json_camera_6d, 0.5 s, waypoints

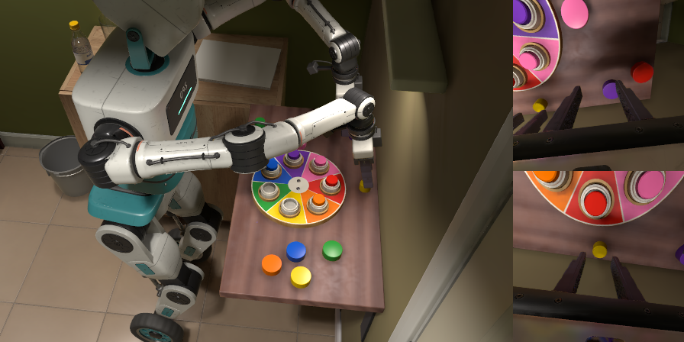R 298 11 1335, 25 64 73, 11 -76 64, 49. L 256 -138 1432, 15 65 75, 11 -76 64, 66. Base. Camera 1094, 0 -64 -77
{"right": {"position": [0.298, 0.011, 1.335], "rotation": [-0.962, 0.079, 0.262, 0.110, -0.764, 0.636], "gripper": 0.049}, "left": {"position": [0.256, -0.138, 1.432], "rotation": [-0.984, 0.015, 0.180, 0.105, -0.764, 0.637], "gripper": 0.066}, "base": [0.000, 0.000, 0.000]}

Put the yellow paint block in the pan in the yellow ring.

{"right": {"position": [0.298, 0.011, 1.334], "rotation": [-0.962, 0.079, 0.262, 0.110, -0.764, 0.636], "gripper": 0.049}, "left": {"position": [0.300, -0.145, 1.465], "rotation": [-0.986, 0.003, 0.169, 0.106, -0.767, 0.633], "gripper": 0.067}, "base": [0.000, 0.000, 0.000]}
